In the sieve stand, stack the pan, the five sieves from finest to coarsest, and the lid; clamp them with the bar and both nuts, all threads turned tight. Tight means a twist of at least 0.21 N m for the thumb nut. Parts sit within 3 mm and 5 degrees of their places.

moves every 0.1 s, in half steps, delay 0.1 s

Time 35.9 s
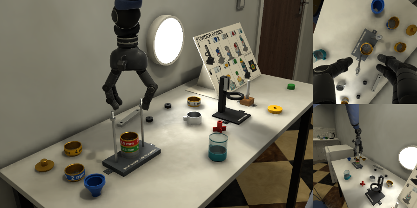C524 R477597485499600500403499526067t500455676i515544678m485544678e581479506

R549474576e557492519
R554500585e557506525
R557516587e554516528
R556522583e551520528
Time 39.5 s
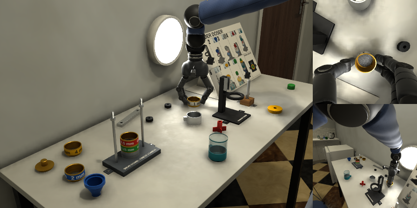C524 R536642580500600500403500526049t500464676i515535678m485536678e627517532

Rt500527491
R500488497t500527491
R500478497t500526492
R500466497t500525492i500480495m500479495
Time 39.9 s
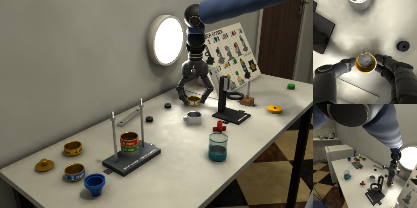C524 R536640580499600500403499526048t500465676i515535677m485536677e627516531

R500458497i500481495
R500462497t500524493
R500472497i500481496m500480495
R500486497
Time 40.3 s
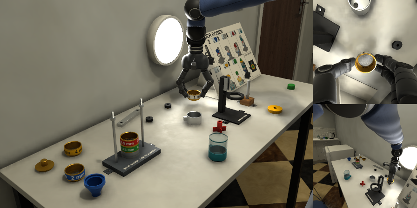C524 R536633580499600500403499526048t500465676i515535677m485536678e628513531

hold
R500496497
Rt500522494i500482496m500481496
R500492497i500483496m500482496
R497480492t500521494
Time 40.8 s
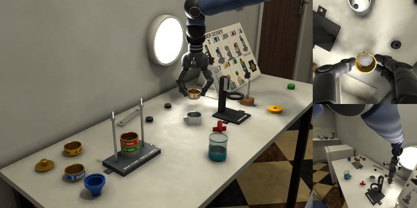C524 R536632580500600500403500526048t500465676i515535678m485536678e628513531

R491464483i500484496
R477442463
R466428444t500520494m500483496e482462490
R456428428
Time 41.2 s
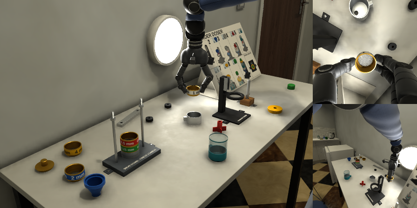C524 R532624575499600500403499526048t500465676i515535678m485536678e628507529

R451438421
R449446418499498499500e463462486
R447450414e456446479
R447454411e459456482
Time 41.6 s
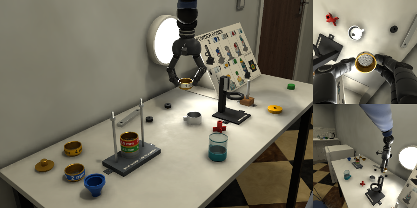C524 R522611558500600500403500525048t500465676i515535678m485536678e622497526

R447458411e462476488
R444458411e457476486
R446460413e452456475
R446460410e449454472
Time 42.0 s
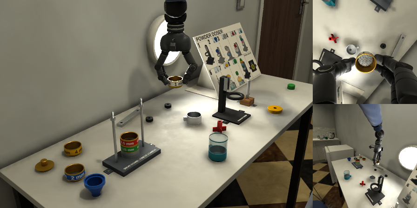C524 R511603539500600500403500525048t500465676i515535678m485536678e614488521

R446458410500500500500e452468478
R447460411e453480482
R446460410e450482479
R444460411e445466468
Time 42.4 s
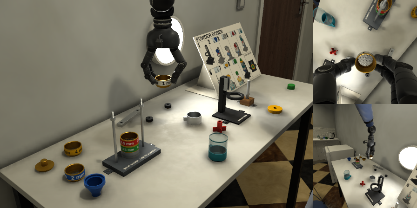C524 R499595520500600501403500525048t500465676i515535678m485536678e604481516

R446458410e443452458
R446458410e446460461
R447462411e446478469
R446470413e445490473
